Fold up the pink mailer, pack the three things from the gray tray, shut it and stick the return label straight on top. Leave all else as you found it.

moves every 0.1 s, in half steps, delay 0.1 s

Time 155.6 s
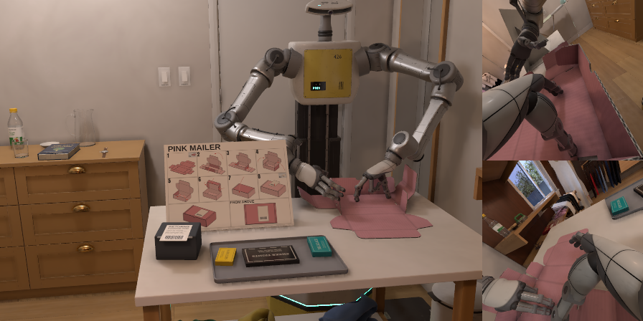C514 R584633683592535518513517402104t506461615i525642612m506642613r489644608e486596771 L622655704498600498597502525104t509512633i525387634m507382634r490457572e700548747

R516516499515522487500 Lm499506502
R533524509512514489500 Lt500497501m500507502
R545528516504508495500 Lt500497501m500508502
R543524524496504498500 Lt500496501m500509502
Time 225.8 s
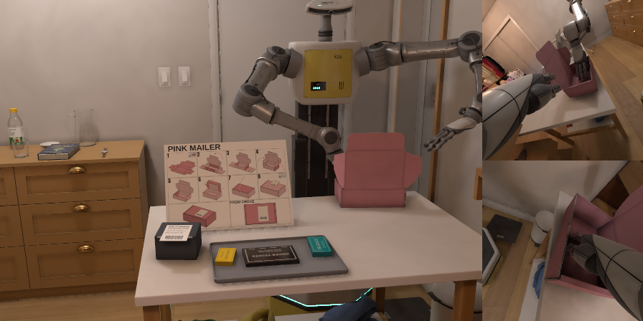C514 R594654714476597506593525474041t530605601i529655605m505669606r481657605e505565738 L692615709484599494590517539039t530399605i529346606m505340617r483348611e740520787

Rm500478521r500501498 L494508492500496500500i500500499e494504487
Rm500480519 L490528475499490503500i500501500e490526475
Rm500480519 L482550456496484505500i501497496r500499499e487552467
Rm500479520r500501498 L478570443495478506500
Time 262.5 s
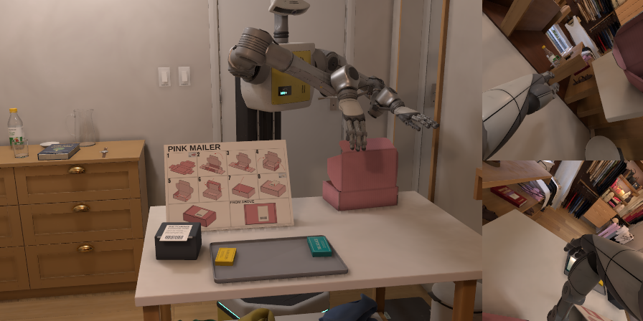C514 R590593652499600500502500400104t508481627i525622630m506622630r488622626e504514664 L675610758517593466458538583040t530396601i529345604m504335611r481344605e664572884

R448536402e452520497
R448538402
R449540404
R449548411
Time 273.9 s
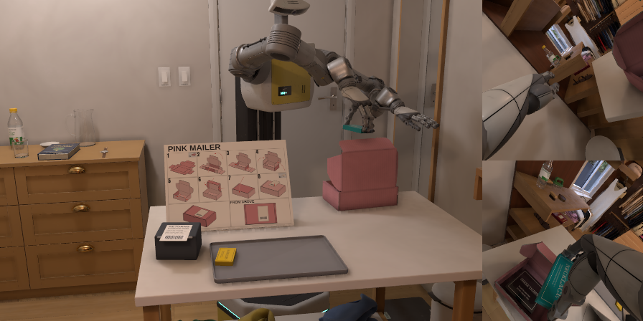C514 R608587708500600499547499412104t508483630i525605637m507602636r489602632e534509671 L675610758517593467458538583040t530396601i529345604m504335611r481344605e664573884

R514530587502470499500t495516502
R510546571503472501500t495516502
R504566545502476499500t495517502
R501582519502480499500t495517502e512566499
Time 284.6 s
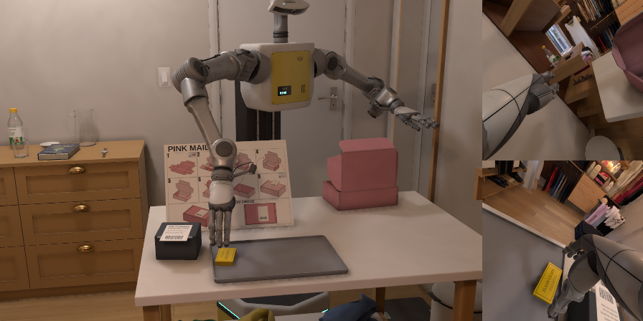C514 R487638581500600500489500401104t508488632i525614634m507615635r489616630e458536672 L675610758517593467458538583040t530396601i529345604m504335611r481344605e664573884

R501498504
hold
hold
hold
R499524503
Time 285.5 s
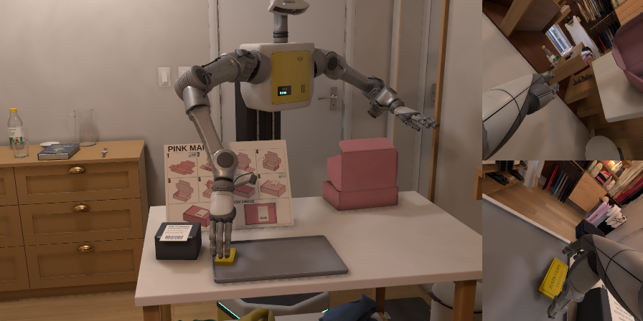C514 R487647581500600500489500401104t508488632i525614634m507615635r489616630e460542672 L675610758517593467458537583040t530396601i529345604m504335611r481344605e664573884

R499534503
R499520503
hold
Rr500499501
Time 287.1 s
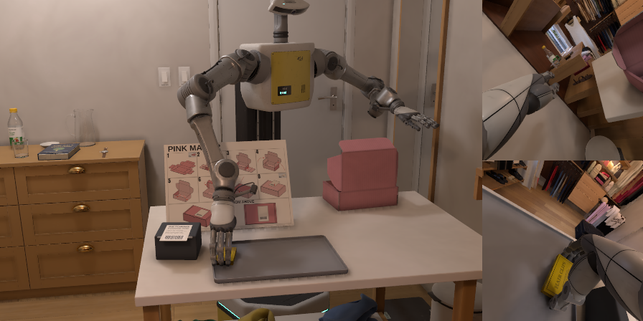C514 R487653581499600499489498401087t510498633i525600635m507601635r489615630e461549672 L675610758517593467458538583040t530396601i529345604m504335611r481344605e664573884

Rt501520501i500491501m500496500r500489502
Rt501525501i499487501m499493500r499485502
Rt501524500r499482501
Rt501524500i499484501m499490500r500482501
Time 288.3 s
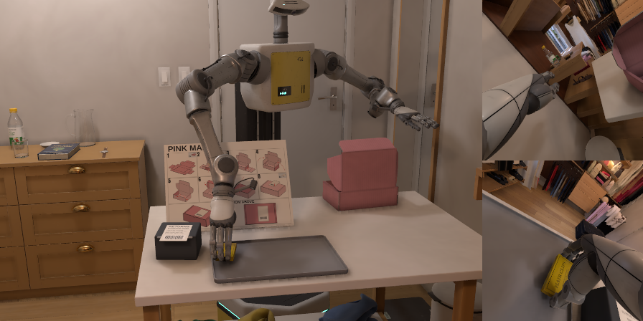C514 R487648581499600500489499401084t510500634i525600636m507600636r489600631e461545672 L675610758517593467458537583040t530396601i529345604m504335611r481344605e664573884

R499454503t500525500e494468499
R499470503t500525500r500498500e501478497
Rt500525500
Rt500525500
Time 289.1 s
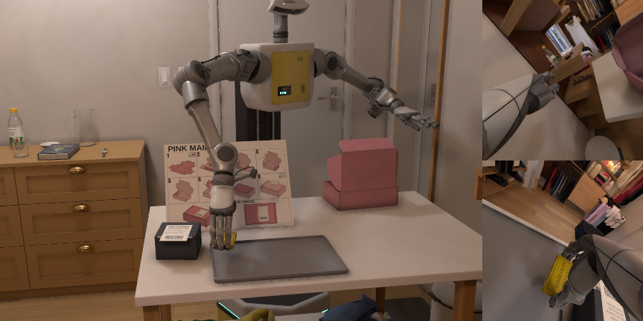C514 R488641582500600500489500401084t510500634i525599635m507600636r489601631e459538672 L675610758517593467458537583040t530396601i529345604m504335611r481344605e664573884

R583462540t500525500
R594458545t500525500
R597458545t500525500e518476490
R598458547t500525500e528474488
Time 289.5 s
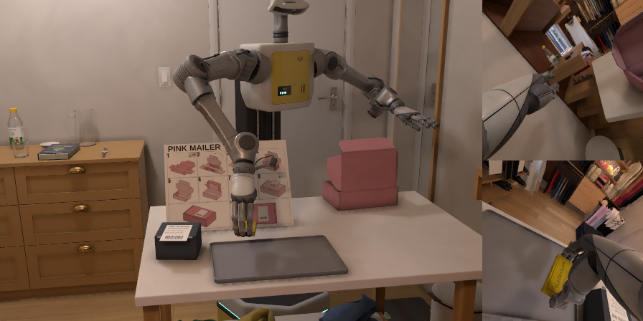C514 R505634590500600499489499401084t510500634i525599635m507600636r489600631e459533672 L675610758517593467458537583040t530396601i529345604m504335611r481344605e664573884

R598458547t500525500e530478487
R599458546t500525500e534480486
R597460545t500525500e540486484
R597460545t500525500e545486484
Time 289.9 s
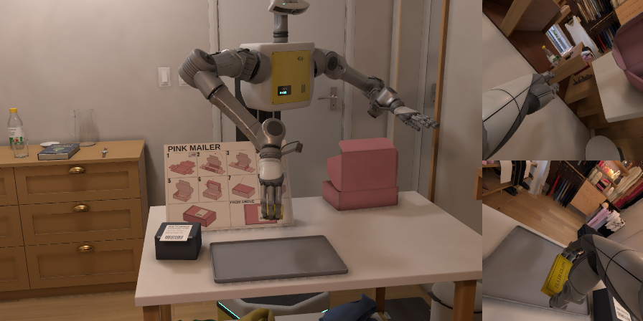C514 R525625599500600499489499401084t510500634i525599635m507600636r489600631e464529670 L675610758517593467458537583040t530396601i529345604m504335611r481344605e664573884

R598456544t500525500e549488483
R597458545t500525500e552490484
R597458545t500525500e559490484
R598458547t499525500e565486485
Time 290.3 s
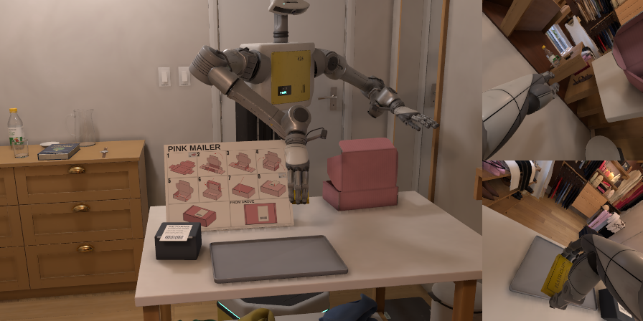C514 R545617608500600500489500401084t510500634i525599635m507600636r489600631e473526667 L675610758517593467458537583040t530396601i529345604m504335611r481344605e664573884

R597458545t499525500e566484486
R595458546t499525500e571490487
R594458552500498500500t499525500e571488490
R587458559500496500500t499525500e566486494
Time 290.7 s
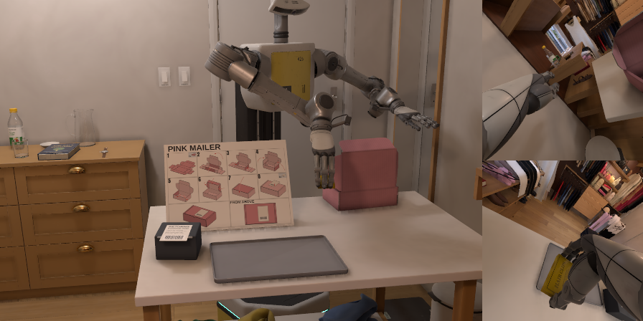C514 R565609618500600500489500401084t510500634i525599635m507600636r489600631e485523664 L675610758517593467458537583040t530396601i529345604m504335611r481344605e664573884

R578458568500494500500t499525500e558486496
R569460579502492499500t499525500e548484499
R560462587502490499500t499525500e542482501
R553462595500488500500t499525500e543478502
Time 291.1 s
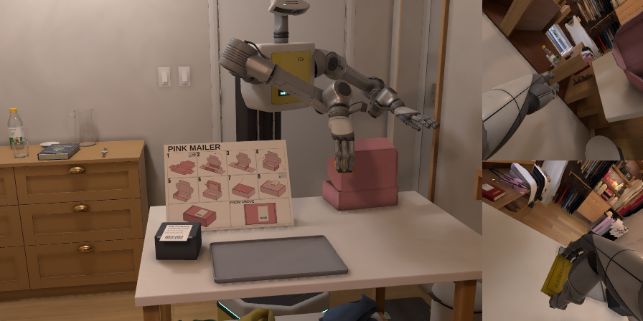C514 R583599635500600500495500400084t510500634i525599635m507600636r489600631e499519663 L675610758517593467458537583040t530396601i529345604m504335611r481344605e664573884

R547466596501488502500t499525500
R548464598501488502500t499525500
R548466598502488499500t499525500
R548466598502486499500t499525499e553480507
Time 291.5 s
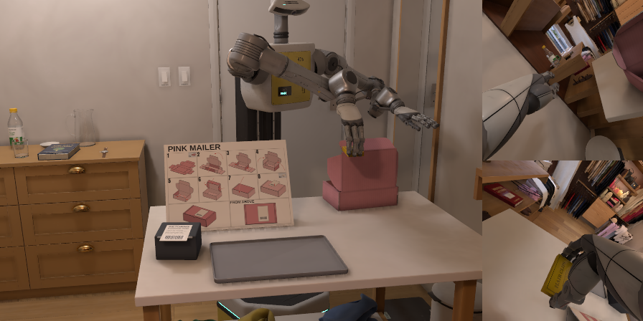C514 R592593652500600499502499400084t510500634i525599635m507600636r489600631e505516664 L675610758517593467458538583040t530396601i529345604m504335611r481344605e664573884

R545468598503484501500t499525499e554478509
R542470600501482502500t499525500e556480510
R534478606500478500500t499525500e554490511
R527484610500474500500t499525500e548490510
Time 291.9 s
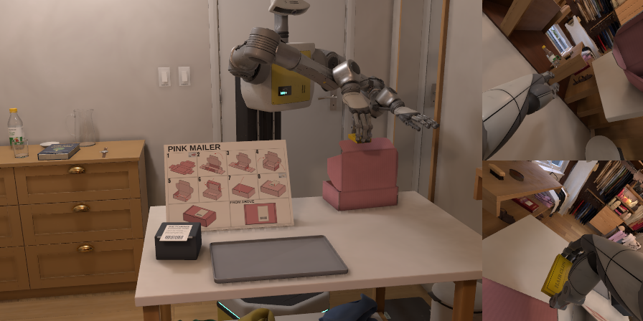C514 R602587676500600499516499401084t510500633i525599635m507600636r489600631e519511666 L675610758517593467458537583040t530396601i529345604m504335611r481344605e664573884

R521488609502470499500t499526500e548494513
R519494608503468501500t499526500e548498513
R516500605503466501500t499526500e549500515
R515504604501468502500t499525500r501497500
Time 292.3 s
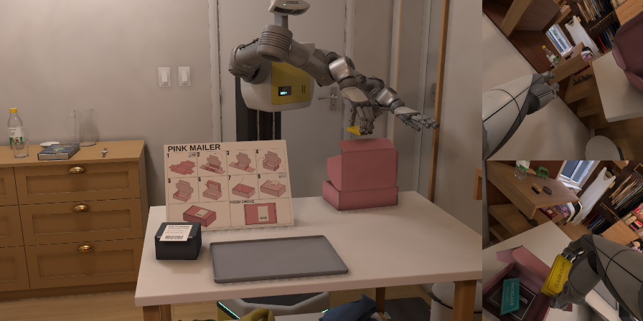C514 R606586695500600499535499406084t510500634i525599635m507600636r489600631e526510668 L675610758517593467458538583040t530396601i529345604m504335611r481344605e664573884

R513514600502468499500t499525500
R512522596502470499500t499525500
R511530587502470499500t499525500
R509538576500472500500t499525500
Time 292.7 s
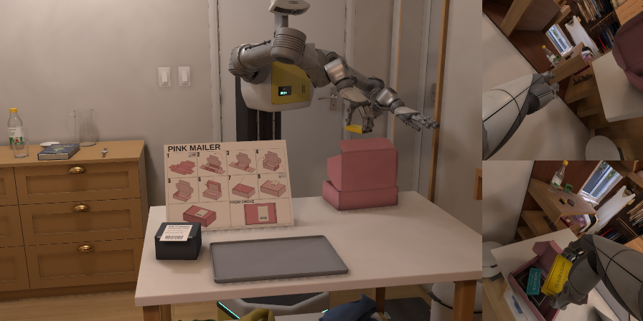C514 R609589716500600499555499416084t510500634i525599635m507600636r489600631e538512672 L675610758517593467458538583040t530396601i529345604m504335611r481344605e664573884

R505558553502476499500t499526500r500497500e534546511
R502576528503478501500t499526500
R499584506503482501500t499525500
R500584493502484499500t499525500e490564490
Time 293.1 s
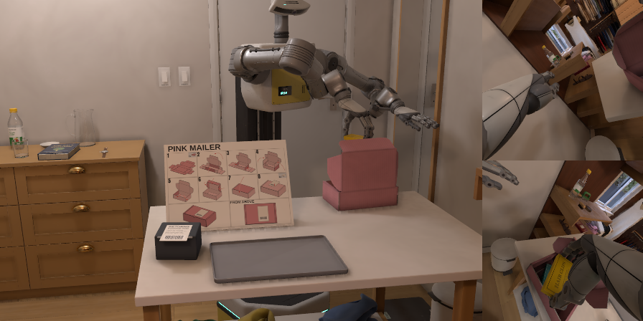C514 R611604725499600500570500428084t510500634i525599635m507600636r489600631e545525674 L675610758517593467458538583040t530396601i529345604m504335611r481344605e664573884

R504578481501482497500t499526500e483554490
R510570472499482498500t499526500e479546490
R512558468500484500500t499526500e476538490
R508546470502488499500t499526500e480526492
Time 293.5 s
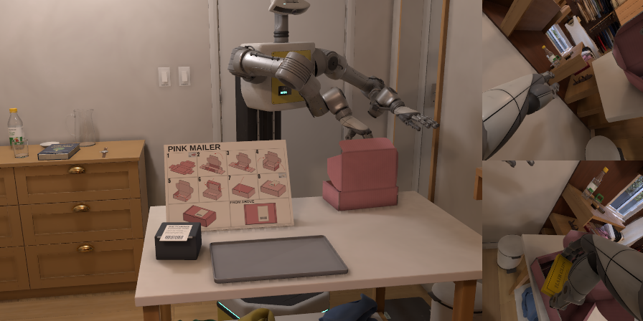C514 R613618722499600499577500436084t510500634i525599635m507600636r489600631e543533673 L675610758517593467458538583040t530396601i529345604m504335611r481344605e664573884

R502528479501492497500t499526500
Rt499526500
Rt499526500
Rt499526500m500493499
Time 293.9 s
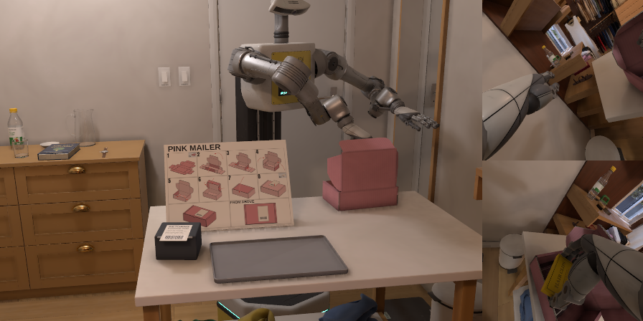C514 R614623718500600499580500440084t510500634i525599635m507600636r489600631e540536672 L675610758517593467458538583040t530396601i529345604m504335611r481344605e664573884

Rt499526500
Rt499526500
Rt499526500
R497498499t499526500
R497498499t499526500
R497498499t499526500
Rt499526500
Rt499526500
R500506490500498500500t499526500
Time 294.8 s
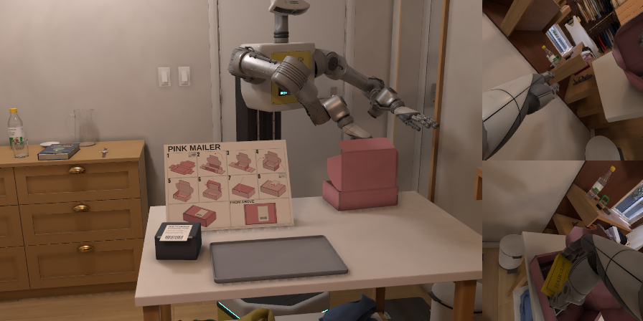C514 R614623718500600500580500440084t510500634i525599635m507600635r489600631e540536671 L675610758517593467458538583040t530396601i529345604m504335611r481344605e664573884

R505520475500494500500t499526500
R510534462500490500500t499526500
R513542455500488500500t499526500
R512544453t499526500e481520494
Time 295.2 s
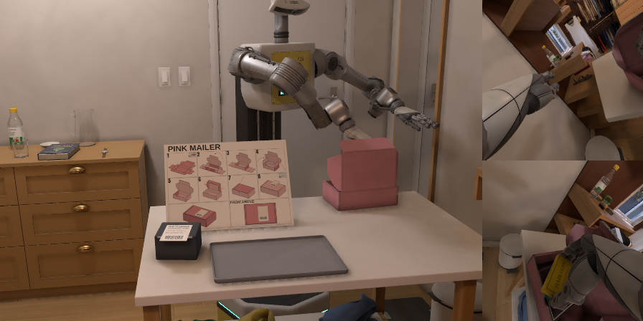C514 R615627714500600500582500443084t510500634i525599635m507600635r489600631e538538671 L675610758517593466458538583040t530396601i529345604m504335611r481344605e664573884

R508546458501496497500t499526500e486526497
R504550471t499526500e491534501
R500552486t499526500
R497548499t499526500
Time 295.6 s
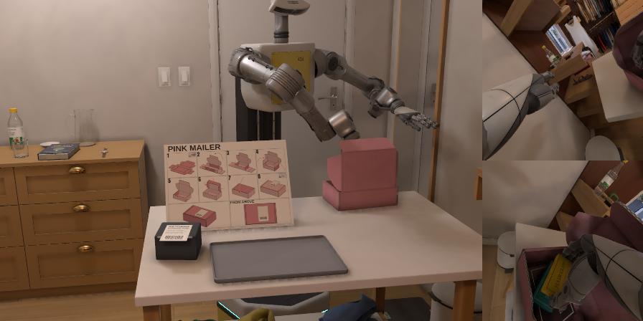C514 R618637705500600500585500447084t510500634i525599635m507600635r489600631e535543670 L675610758517593467458538583040t530396601i529345604m504335611r481344605e664573884

R497538502t499526500
R497522499t499526500
R497510499500500500500t499526500
Rt499526500
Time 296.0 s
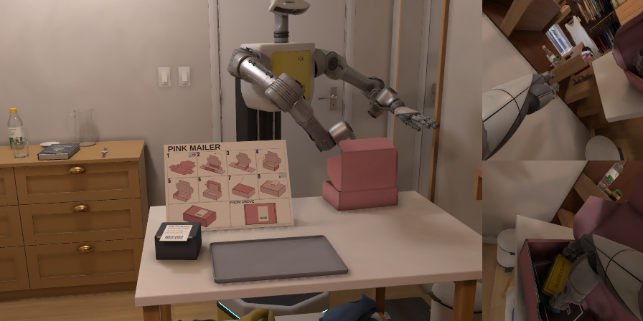C514 R618645705500600500585500447084t510500634i525599635m507600635r489600631e534551671 L675610758517593467458538583040t530396601i529345604m504335611r481344605e664573884

Rt499526500
Rt499526500
Rt499513501i500493501m500496500r500499500
Rt500499500i500499500m500499500r500500501
Ri500501500m500501500r500501500
Rm500501500r500501500
Rt500501500i500501500m500502500
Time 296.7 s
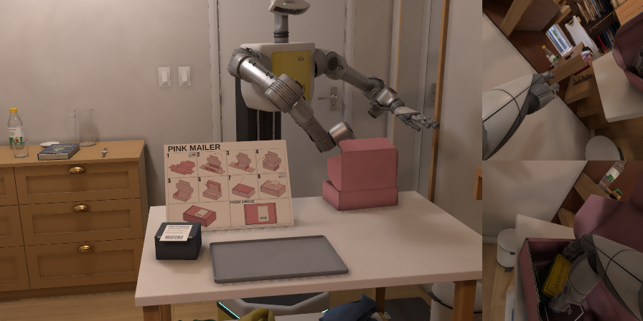C514 R618645705500600500585500447088t510497633i525601635m507601635r489602631e534551671 L675610758517593467458538583040t530396601i529345604m504335611r481344605e664573884

Rt500500501i500501500r500502500
Rt499496500i500505500m500505500r500505500
Rt499493500i499509500m500507500r500509500
Rt499496500m499506500r500507500
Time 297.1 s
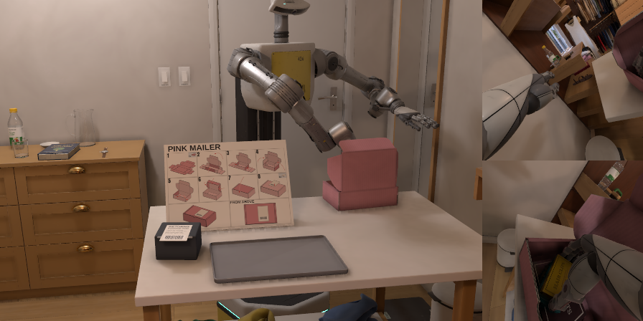C514 R618645705500600500585500447094t509495634i525605635m507605635r489605631e534551671 L675610758517593467458538583040t530396601i529345604m504335611r481344605e664573884

Rt500499500i500503500
hold
hold
R497488502
R497472502
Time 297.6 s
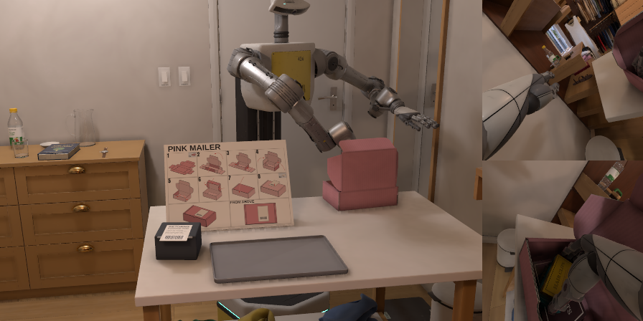C514 R618645705500600500585500447101t509492633i525610635m506609635r489611631e534550671 L675610758517593467458538583040t530396601i529345604m504335611r481344605e664573884

R498454504e505460494
R496436508e504446492
R493430522e507450495
R487434541500504500500e512456499
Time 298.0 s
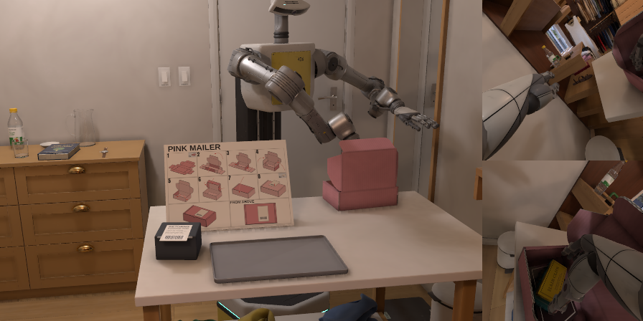C514 R617635706500600500585500447101t509492633i525610635m506609635r489611631e535544670 L675610758517593466458538583040t530396601i529345604m504335611r481344605e664573884

R481442557500508500500
R480444562500512500500
R483460550499510503500
R491480526499506503500
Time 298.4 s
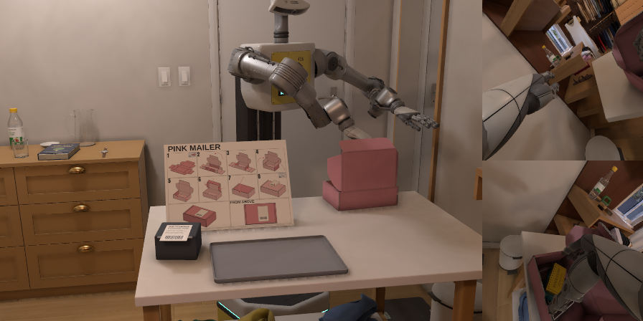C514 R614623718501600500581499441101t509492633i525610635m506609635r489611631e539537671 L675610758517593466458538583040t530396601i529345604m504335611r481344605e664573884

R496494508
hold
hold
hold
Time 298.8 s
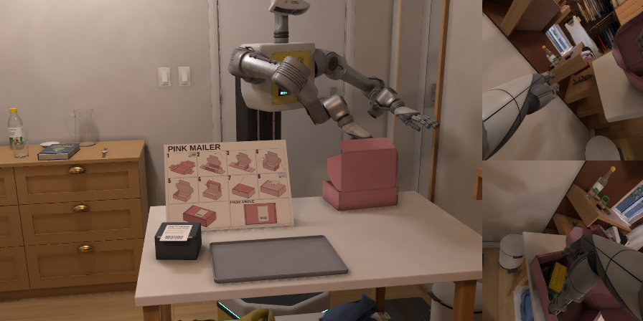C514 R614622719500600500580500440101t509492633i525610635m506609635r489611631e540536672 L675610758517593467458538583040t530396601i529345604m504335611r481344605e664573884

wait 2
R498498501
hold
R497498502
hold
B500501499
B498507493
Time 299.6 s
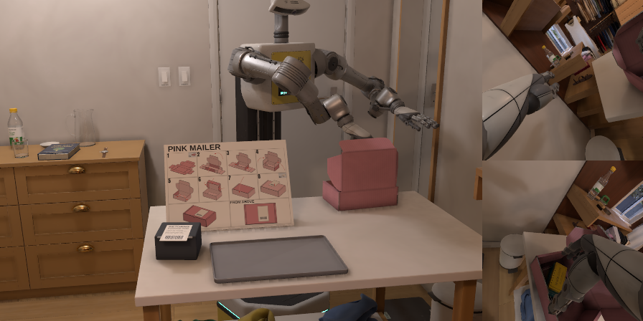C514 R614622719500600500580500440101t509492633i525610635m506609635r489611631e540536672 L675610758517593467458538583040t530396601i529345604m504335611r481344605e664573884

B494518481
B490531467
B487542455
B484552446
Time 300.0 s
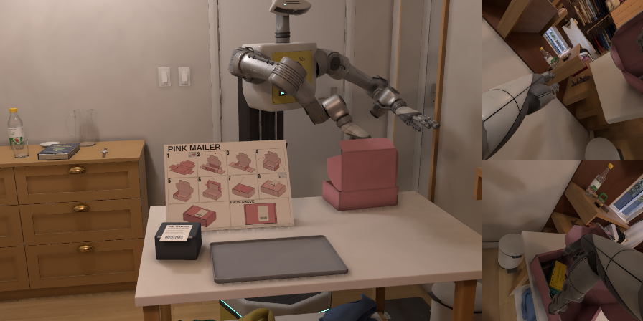C514 R613622720500600500577500436101t509492633i525610635m506609635r489611631e538536677 L676610756516593466462537585040t530396601i529345604m504335611r481344605e672573883

B483558440
B482560436
B483559437
B484555442
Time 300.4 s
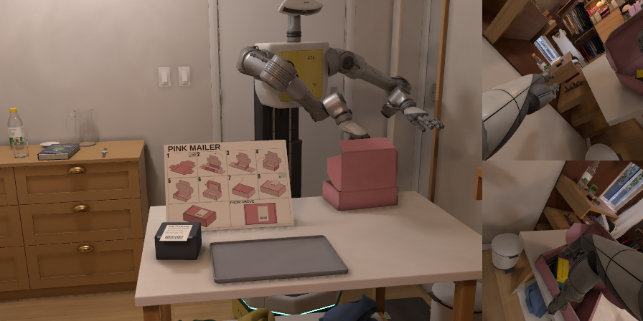C514 R613622728500600500564500423101t509492633i525610635m506609635r489611631e529536702 L682610752508593463479538590040t530396601i529345604m504335611r481344605e704573875

B486548450
B488537461
B492525473
B496511487
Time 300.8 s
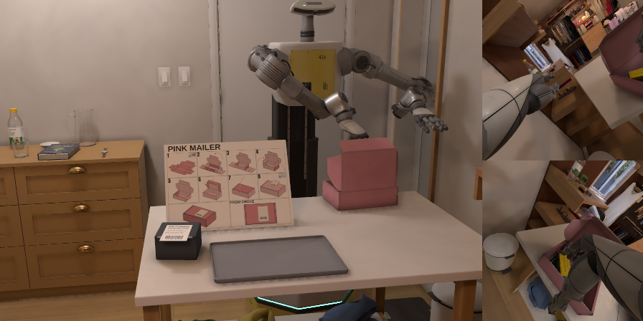C514 R613622733500600500553500415101t509492633i525610635m506609635r489611631e526536716 L685610747503593463491538592040t530396601i529345604m504335611r481344605e721573867

hold
hold
hold
hold
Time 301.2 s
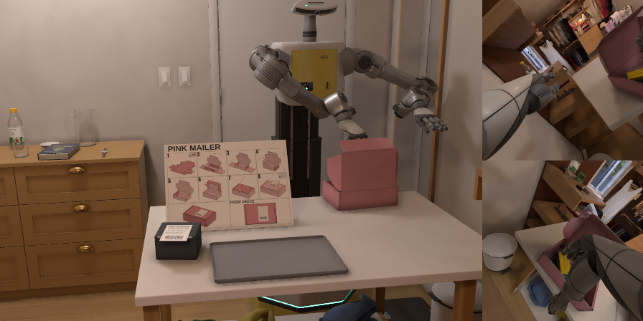C514 R612622733500600500552500414101t509492633i525610635m506609635r489611631e526536717 L683610746503593463492537592040t530396601i529345604m504335611r481344605e722573867

hold
hold
hold
hold
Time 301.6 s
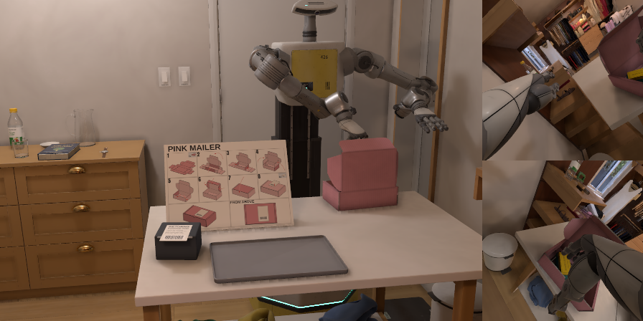C514 R613622734500600500552500414101t509492633i525610635m506609635r489611631e527536717 L684610747503593463492538592040t530396601i529345604m504335611r481344605e721573867

Rt500503501i500502499m500501500
Rt503520504i501511496m500509500r499502500 L499498503
R499498503t509557501i502529485m500522497r498515496
Rt516587484i503536476m499538488r495528489
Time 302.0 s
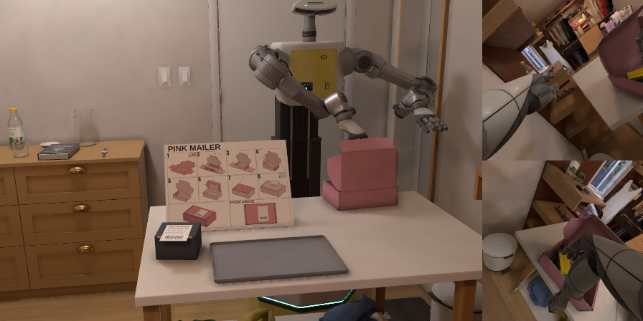C514 R612622733500600500552500414096t511504636i526618633m506615636r489612631e527536717 L684610747503593463492538592040t530396601i529345604m504335611r481344605e721573868

Rt517587467i503532474m498543478r494536480
Ri502517483m498527483r495525484
Rm499512490r497513490
Ri500502498m500506494r498508492
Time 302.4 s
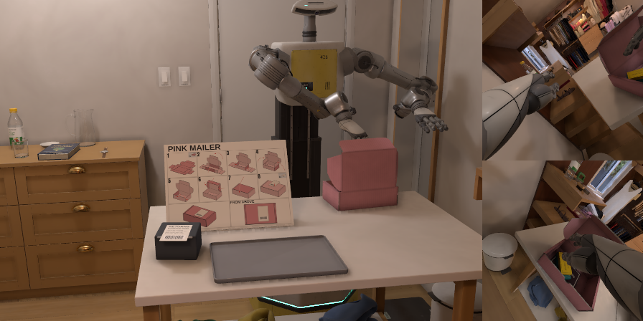C514 R613622733500600500552500414043t529597608i529653606m505660616r482650612e527536717 L684610747503593463492538592040t530396601i529345604m504335611r481344605e721573868

Rt501505494
R498486504t501504496m500504496 L491502494
R493460507499500498500 L479512476494500499500
R488430503496502498500e488450496 L464522454492500498500
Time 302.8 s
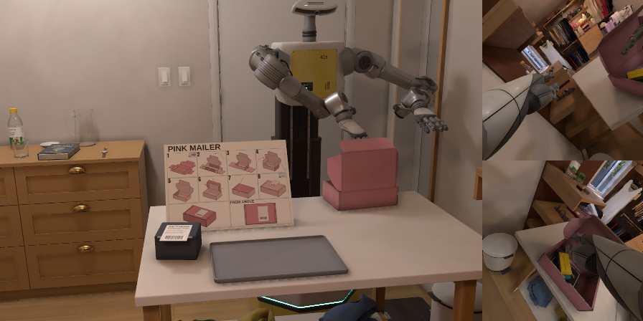C514 R613621734500600500552500414040t530603602i529655605m505665611r481656606e526536717 L684611746503593463492537592040t530396601i529345604m504335611r481344605e721573867

R479408495493502497500e474428498 L450532437489498498500
R470402477492502496500e456422503 L443536428487500499500
R456414453491504497500e438432509 L441540424487500499500
R446432432487504495500e417448511 L440538423486500497500
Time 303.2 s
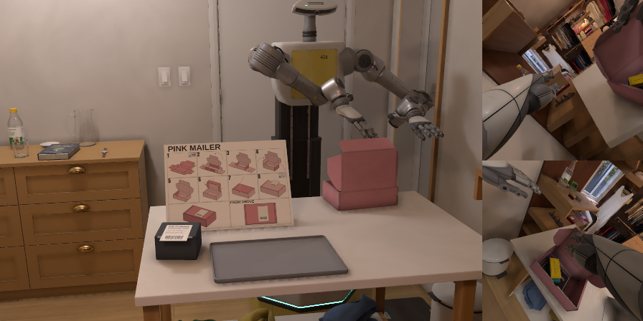C514 R608602731503600495550494414040t530604601i529655605m505666610r481656605e517520718 L674618732504589455492545589040t530396601i529345604m504335611r481344605e710596852

R442456419485506493500 L440538423484498499500
R438478414485506493500 L441538424486498500500
R436496410483506492500 L442540426486500500500
R434514412482506491500e419528519 L448536434487500499500
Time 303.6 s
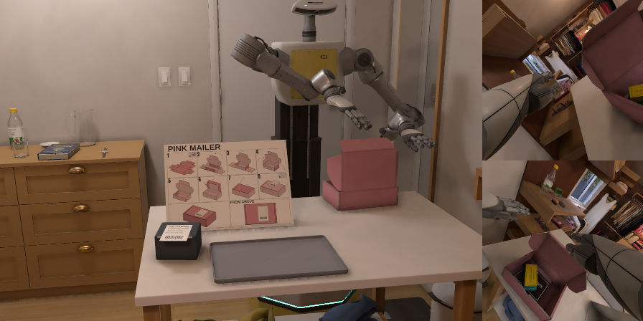C514 R598595715506599486547485413040t530604601i529655605m505666610r481656605e503517720 L664625717505585448492552585040t530396601i529345604m504335611r481344605e698608842

R432528415480506492500e426536519 L457530447489500498500
R432542423479506490500e431552520 L472520466
R434554432478508489500e436568520 L487508485496500501500
R436570442478508489500e447580522 Le491506497
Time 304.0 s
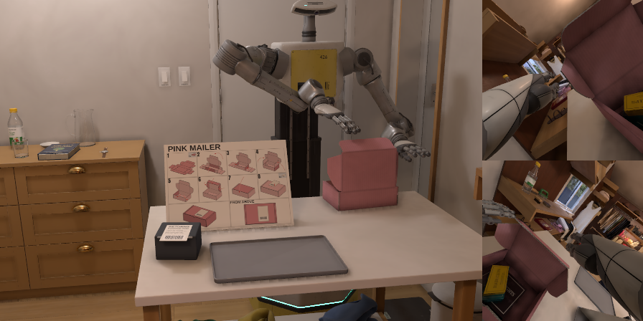C514 R585599697511595473542470414040t530605601i529655605m505666610r481656605e487524724 L655631705506582442492558581040t530396601i529345604m504335611r481344605e686617834

R438578453478508489500e457586522
R440590466477508487500e464594525
R443598481475508488500e474598525
R451594495478508489500e485594525
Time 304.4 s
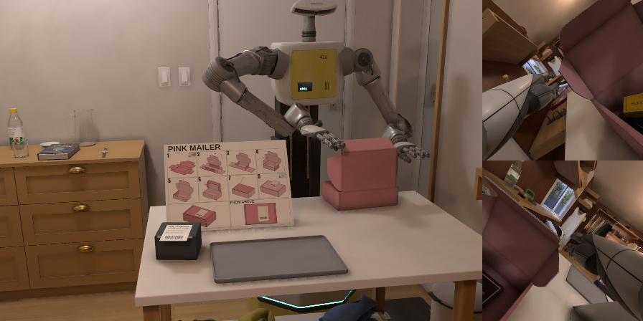C514 R573615685517589457535454418040t530605601i529655605m505666610r481656605e477541728 L654632704506581442492559581040t530396601i529345604m504335611r481344605e685617834

R463578503482506491500e493580522
R476552504488504493500e497550514
R491524504e502524506
hold
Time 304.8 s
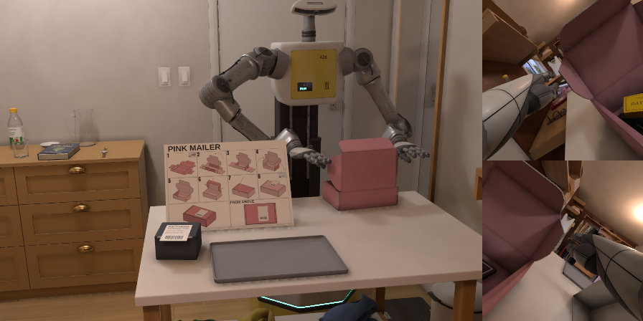C514 R564631684520581445528442424040t530605601i529655605m505666610r481656605e475556733 L654632704506581442492559581040t530396601i529345604m504335611r481344605e685617834

hold
hold
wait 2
R500496500 L501496502
hold
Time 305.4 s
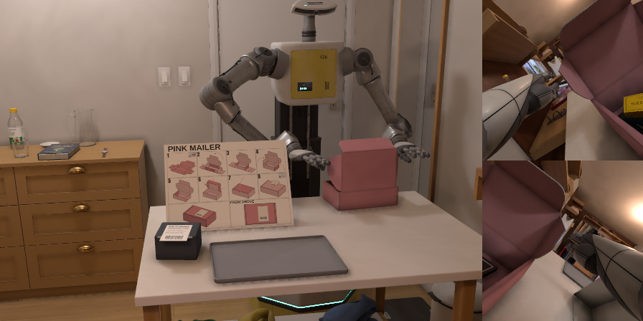C514 R564632684520581445528442424040t530605601i529655605m505666610r481656605e475557733 L654632704506581442492559581040t530396601i529345604m504335611r481344605e684617834

hold
R501498502
L501498502
hold
R501498502e487528516
Re471558539
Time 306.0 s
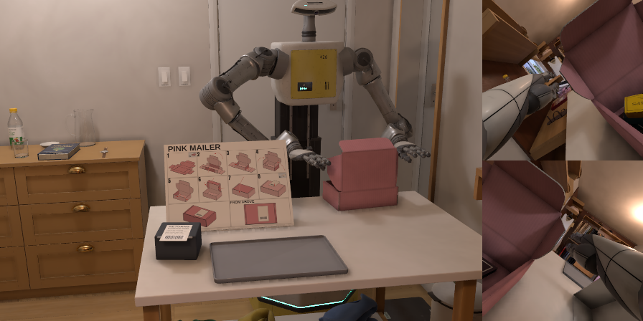C514 R565631684520581445528442424040t530605601i529655605m505666610r481656605e475556733 L655631704506581442492559581040t530396601i529345604m504335611r481344605e685617834

Re464576554 L499498503
R498498504e469578558
Re474582561
Re483582563
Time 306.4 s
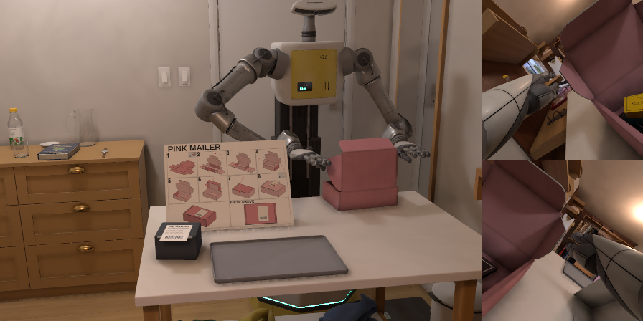C514 R565631684520582446528442423040t530605601i529655605m505666610r481656605e468569742 L655631705506581442492559581040t530396601i529345604m504335611r481344605e685617834

Re489582566
Re499584569
Re505586571
Re514586573
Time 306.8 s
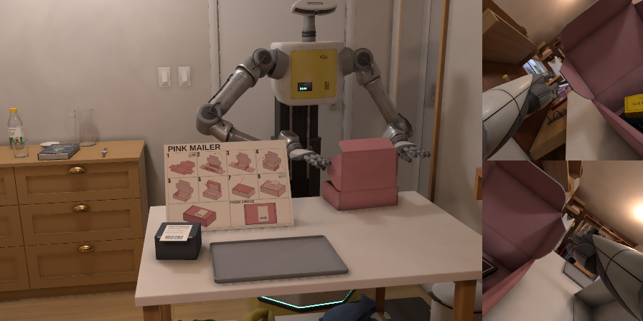C514 R565631684520582446528442423040t530605601i529655605m505666610r481656605e465585755 L655631704506581442492559581040t530396601i529345604m504335611r481344605e685617834

R501498502e524584573
Re533582577
Re542578575
Re549576575
